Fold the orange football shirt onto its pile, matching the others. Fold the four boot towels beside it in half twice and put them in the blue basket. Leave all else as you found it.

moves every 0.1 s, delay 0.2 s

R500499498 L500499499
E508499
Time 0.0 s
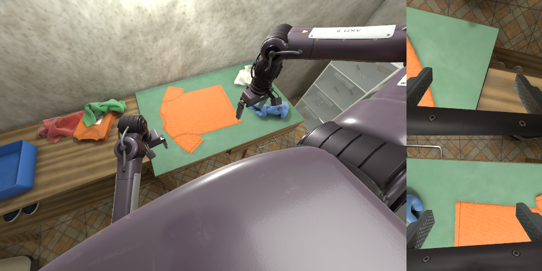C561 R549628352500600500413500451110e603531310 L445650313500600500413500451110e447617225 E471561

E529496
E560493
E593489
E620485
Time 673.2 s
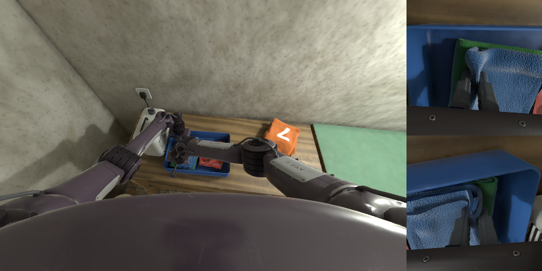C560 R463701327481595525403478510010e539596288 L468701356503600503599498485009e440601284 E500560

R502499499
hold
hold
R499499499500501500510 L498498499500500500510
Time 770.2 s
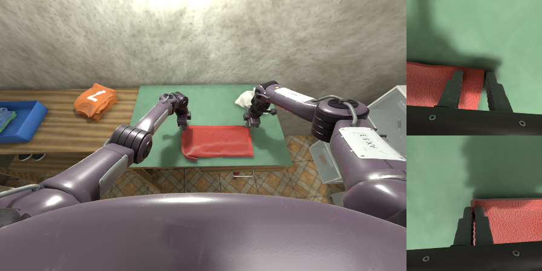C560 R563679370500600509503509400003e580571302 L471685372500600499497501600030e450589296 E500560

L499502495500500499490
L499502494
L499502494501499500490
L499502494
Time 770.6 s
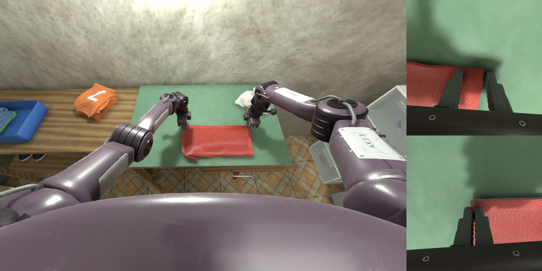C560 R563679370500600509503509400003e580571302 L471685371501600498497502600021e449590295 E500560

L499502494500500500494
L499502493
L499502494501500500497
L499502494
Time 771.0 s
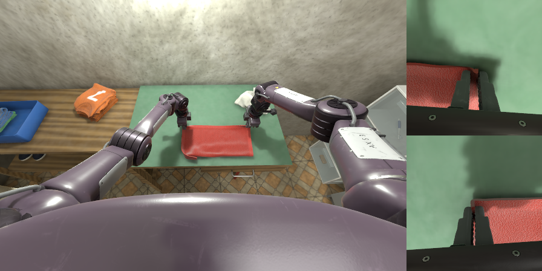C560 R563679370500600509503509400003e580571302 L471685370500600498497502600009e448592294 E500560

L499502494
L499502493
L499503493
hold
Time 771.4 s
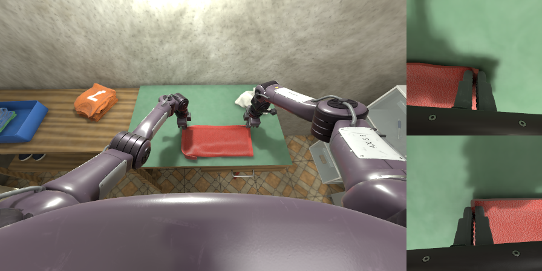C560 R563679370500600509503509400003e580571302 L472684369500600499497501600005e447594291 E500560

hold
hold
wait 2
R500495497501500500500 L499499494500500499500
R500490496503500500500 L499494493501500500500
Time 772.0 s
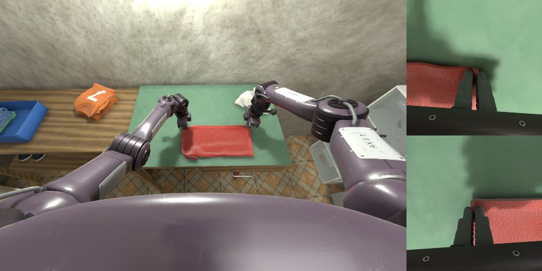C560 R563679370500600509503509400003e580571301 L472684369500600500497500600005e447595291 E500560

R501487496504500500500 L499490493503500500500
R500487495504500500500 L500486494504500500500
R500487495504501500500e513491496 L499485494504500500500
R500486495504501500500 L500485494504500500500
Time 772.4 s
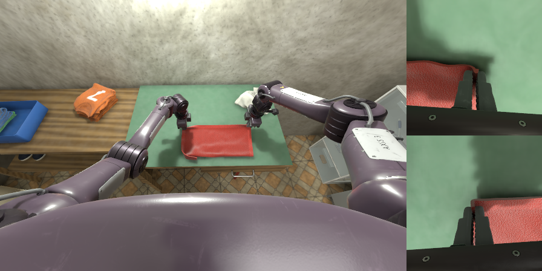C560 R563674368499599515503515401003e589568299 L472680367500600504497496600005e444600285 E500560

R501485494504500500500 L500485494505500500500
R501485494505500500500 L501484494505500500500
R501484493505500500500 L501484493505500500500
R501485491505500500500 L501483492506500500500
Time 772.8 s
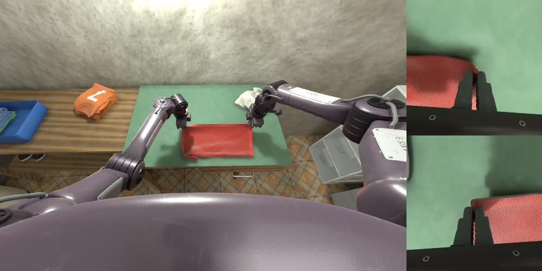C560 R563669367500598521502521402003e597564295 L472674365500599511497489599005e441606278 E500560

R502485490506500500500 L501483491506500500500
R502484490506500500500 L501483490506500500500
R502484489506500500500 L502483489507500500500
R501484488506500500500 L502484488507500500500
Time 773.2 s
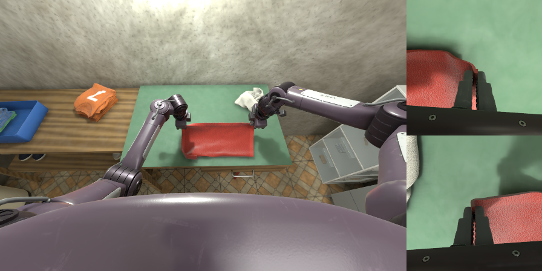C560 R564661362499595530503530405003e605561289 L473666361500598521497479598005e439610271 E500560

R502484488506500500500 L502484488507500500500
R502483487507500500500 L502483487507500500500
R502483487507500501500 L502482486507500500500
R503483487506500501500 L502482486507500500500
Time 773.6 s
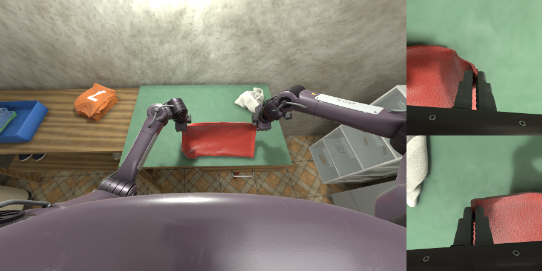C560 R565655358499592538502538408003e613558282 L474660357500595530497470595005e435614263 E500560

R503483488507500500500 L502482487507500500500
R502482488507500500500 L502482487507500500500
R502482488506500500500 L502481488507500500500
R502481490506500500500 L502481488507500500500
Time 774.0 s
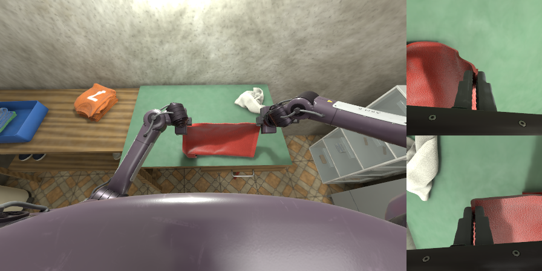C560 R567647352499588548502548412003e620556273 L476651350499591542497458591005e429615257 E500560

R502482490505500500500 L502481489507500500500
R502481490504500500500 L502480489506500500500
R501481491504500500500 L502480490505500500500
R502481491505500500500 L502481490505500500500
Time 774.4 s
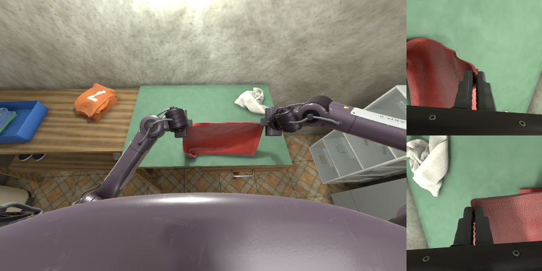C560 R568640349499584554502554416003e624553265 L477643347499587549497451587005e422614254 E500560

R502481491505500500500 L502481490505500500500
R502482491504500500500 L501480491505500501500
R502482492504500500500 L502480491505500501500
R502482493505500500500 L502481492505500500500
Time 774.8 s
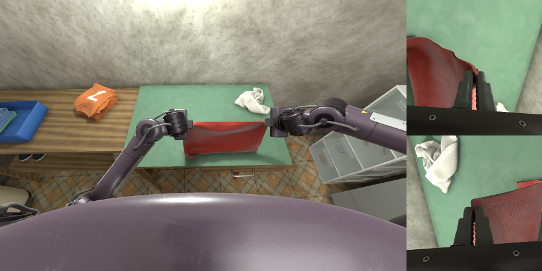C560 R569632345498581559502559419003e627550258 L478635343499583556498444583005e418613253 E500560

R501482493505500500500 L502482492505500500500
R501483493504500500500 L501482493505500500500
R501483494503500500500 L501483493504500500500
R502484494503500500500 L501483493504500500500
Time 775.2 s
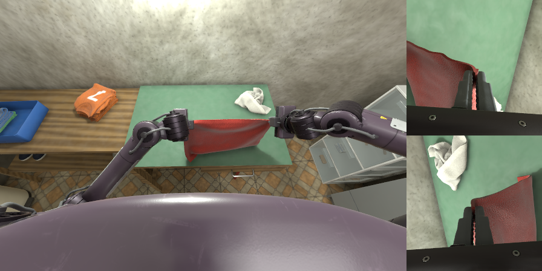C560 R570624342498577564502564423003e629548251 L479627339498579562498438578005e415611254 E500560

R502485494504500500500 L502484494504500500500
R501485494504500500500 L501485494504500500500
R501486495503500500500 L501486494504500500500
R501487496503500499500 L501487495503500500500
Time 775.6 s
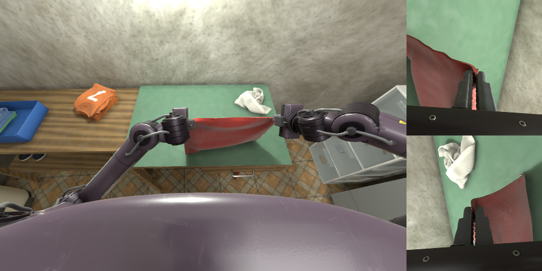C560 R572617340498573568502568427003e630546245 L480619337498574567498433574005e413610256 E500560

R500489496 L500488496503500500500
R500490497502500500500 L500489496
R499493498 L500493497502500500500
hold
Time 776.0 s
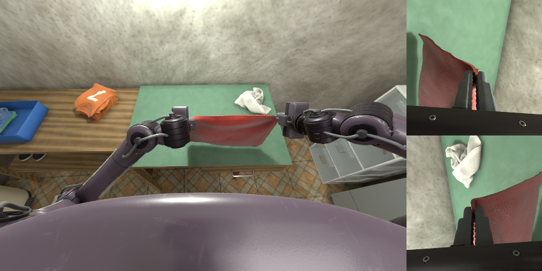C560 R572613339498571570502570429003e630545241 L481615335498572569498431572005e413610257 E500560

hold
hold
hold
L499500499
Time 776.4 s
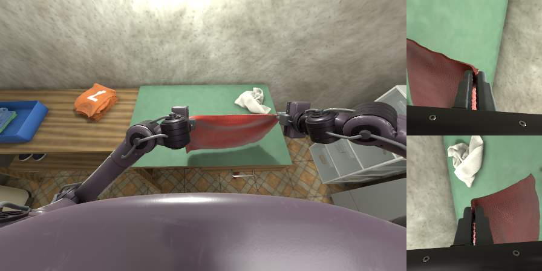C560 R572613339498571570502571429003e630545241 L481614335498571570498430571005e412609258 E500560

L499501500
R499500499 L499501501
hold
hold
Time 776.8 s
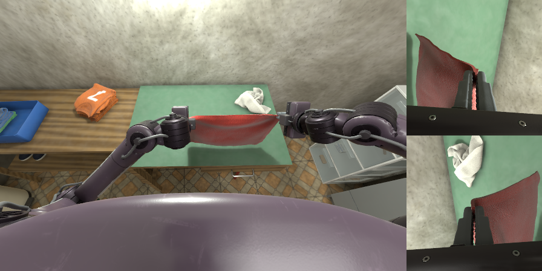C560 R572613339498571570502570429003e630545241 L481615336498571570498430571005e411609258 E500560

hold
R499498499
hold
hold
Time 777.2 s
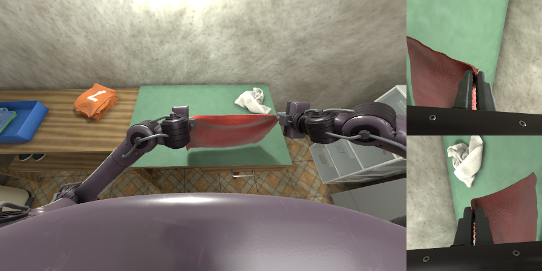C560 R572613339498571570502570429003e630545241 L481615336498571570498430571005e411609258 E500560

hold
hold
hold
hold
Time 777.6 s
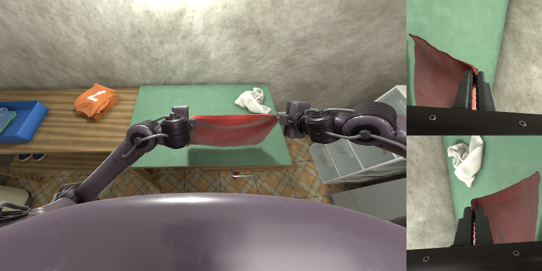C560 R572613339498571570502570429003e630545241 L481615336498571570498430571005e411609258 E500560

hold
hold
hold
hold
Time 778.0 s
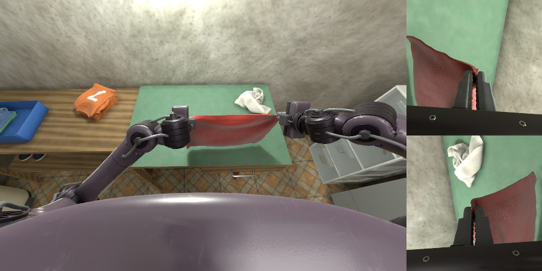C560 R572613339498571570502570429003e630545241 L481615336498571570498430571005e411609258 E500560

hold
hold
hold
hold
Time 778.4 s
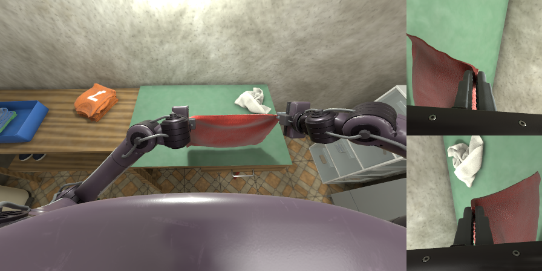C560 R572613339498571570502570429003e630545241 L481615336498571570498430571005e411609258 E500560

hold
hold
hold
hold
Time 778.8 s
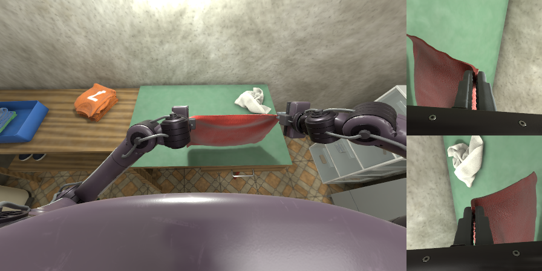C560 R572613339498571570502570429003e630545241 L481615336498571570498430571005e411609258 E500560

hold
hold
hold
hold
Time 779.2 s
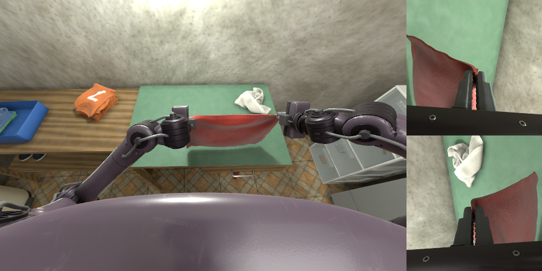C560 R572613339498571570502570429003e630545241 L481615336498571570498430571005e411609258 E500560

hold
hold
hold
hold
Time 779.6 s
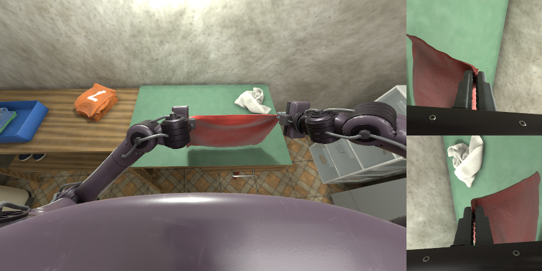C560 R572613339498571570502570429003e630545241 L481615336498571570498430571005e411609258 E500560

hold
hold
hold
hold
R499502501 L498502501
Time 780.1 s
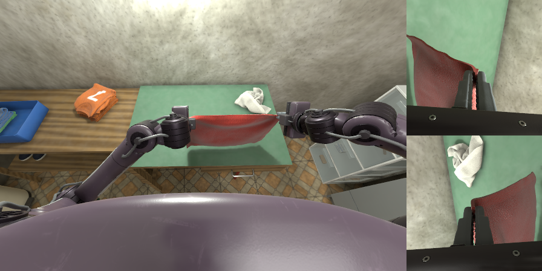C560 R572613339498571570502570429003e630545241 L481615336498571570498430571005e411609258 E500560

R499506503 L498505504
R499508505 L498507506
R499508506 L498508507
R500509507 L498508508
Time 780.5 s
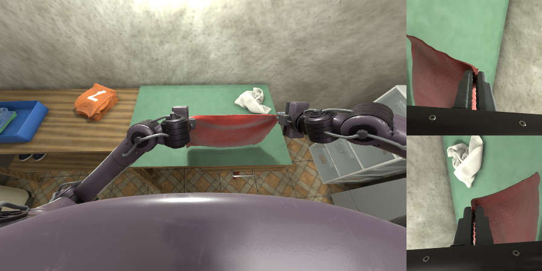C560 R572615340498571570502570429003e630546243 L481616337498571570498430571005e410608260 E500560

R500509507501500500500 L498508508
R499509508 L497509509
R499509509 L497509510
R498508511500500500500 L498508511
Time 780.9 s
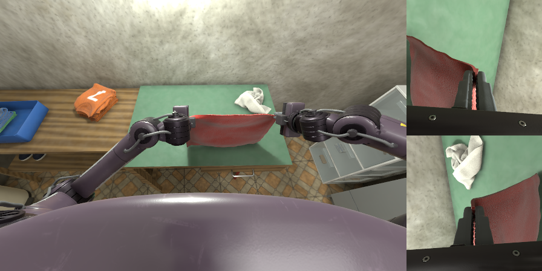C560 R572620344498571571502571429003e630547246 L480621342498571570498430571005e407605263 E500560

R499508513 L498508512
R499508514499500500500e497503518 L499509514
R498509513e497501519 L499509514499500500500
R498509514 L499509513
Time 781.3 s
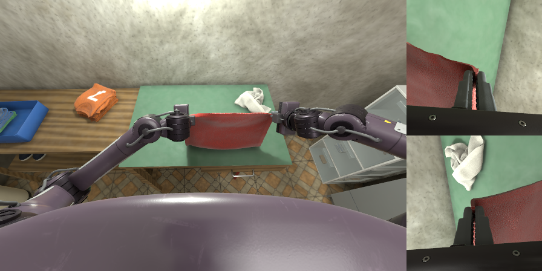C560 R572624350498571570502570429003e629549252 L480625347498571570498430571005e405601268 E500560

R499510513499500500500 L499510512
R499510512 L498511513500500500500
R498511513 L498512513499500499500
R499512513499500500500 L499512513
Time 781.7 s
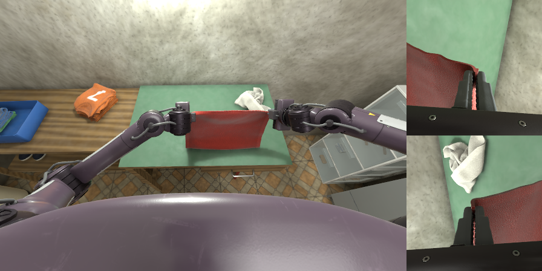C560 R572628356498572569502569428003e627550259 L480629353498572569498431572005e406599271 E500560

R499511513 L499511513499500500500
R499511512 L498511512499500500500
R499512511499500500500 L499512511
R499511512 L498512511499500500500
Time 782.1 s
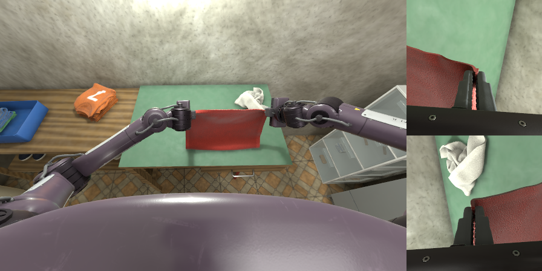C560 R572634362498573568502568427003e624552265 L480635360498574568498432574005e407598274 E500560

R498510512 L498511512
R498511511499500499500 L499511511
R499511510 L499511510499500500500
R499510510499500500500 L499511510
